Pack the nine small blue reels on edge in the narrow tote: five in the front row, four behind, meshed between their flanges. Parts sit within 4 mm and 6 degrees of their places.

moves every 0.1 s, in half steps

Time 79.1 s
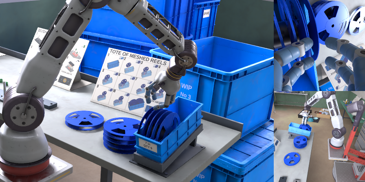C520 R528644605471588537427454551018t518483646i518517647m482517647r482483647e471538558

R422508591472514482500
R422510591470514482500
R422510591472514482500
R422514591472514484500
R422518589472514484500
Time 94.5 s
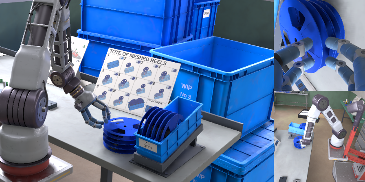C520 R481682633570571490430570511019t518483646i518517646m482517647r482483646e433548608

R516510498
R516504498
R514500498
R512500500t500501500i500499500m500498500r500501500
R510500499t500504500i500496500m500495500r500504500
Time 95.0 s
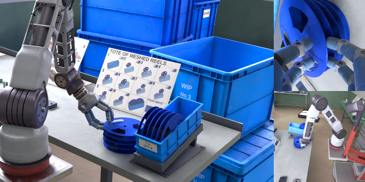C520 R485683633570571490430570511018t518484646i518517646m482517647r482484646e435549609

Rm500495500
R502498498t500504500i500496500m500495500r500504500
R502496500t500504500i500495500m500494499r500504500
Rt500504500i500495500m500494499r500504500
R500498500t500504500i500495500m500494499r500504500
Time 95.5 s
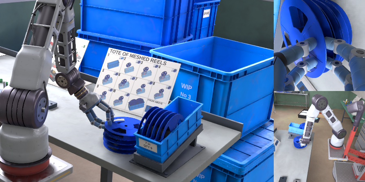C520 R485683633570571490430570511006t518490647i518511647m482511647r482489647e436549608

Rt500499500i500499500m500499500r500501500
Rt500504498i500493497m500493497r500507497
Rt500508496i500487494m500487494r500513494
R500492500t500511495i500484492m500482491r500517492
R500478500
R502458500
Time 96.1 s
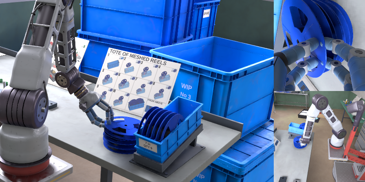C520 R485682633570571490430571511001t518492645i518509646m482509647r482490646e436548607

R504440501t500507497
R506420499
R508400497m500486493
R515388496503502506500
R519386494510504517500
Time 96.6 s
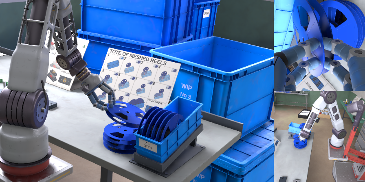C520 R487660632569572490429569511000t518493645i518508645m482507646r482492645e433536587

R525392493516506528500
R529396492520508533500
R536402491520510535500
R540404487520510535500
R546408486520508535500
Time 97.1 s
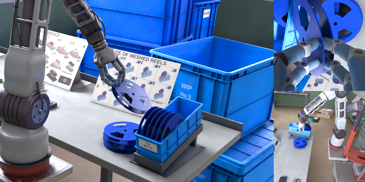C520 R494635630545589499414544526000t518493645i518508645m482507646r482492645e431528560

R553412483520508535500
R559418479520508535500
R568424477520508535500
R574432475520508533500
R580444472520510533500
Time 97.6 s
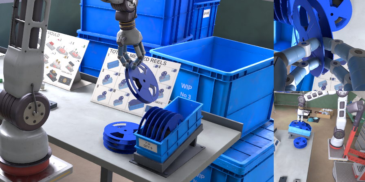C520 R509615626517598513408511538000t518493645i518508645m482507646r482492645e434527554

R587454469520510535500
R593466468520510535500
R597476468522508535500
R597486466522508533500
R597498466520508533500
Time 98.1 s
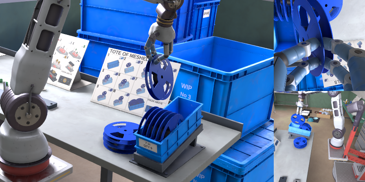C520 R531606618489595531414476544000t518493645i518508645m482508646r482492645e454532558

R591506468518508533500
R570508475515508524500
R536506487
R506500497502502502500
hold
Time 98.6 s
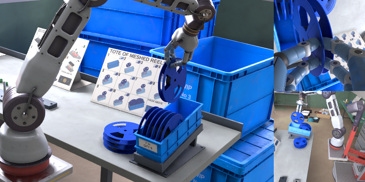C520 R545607613475588541422457545000t518493645i518508645m482508646r482492645e471539559

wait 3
R500500502
hold
R500500502
hold
hold
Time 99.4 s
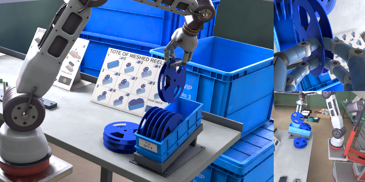C520 R544607614475588540422457545000t518493645i518508645m482508646r482492645e471539559

R501520504505498507500
R503542506510496513500
R507556509508498513500
R505552509i500488494m500485492r500513494
R507554511
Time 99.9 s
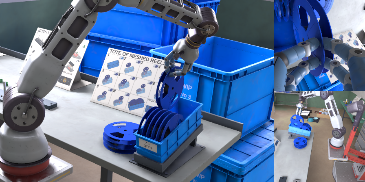C520 R545618616469584544424450542000t518493645i518508645m482508646r482492645e477542560

R509560511
R509564511
R510570513
R512574514
R512576516
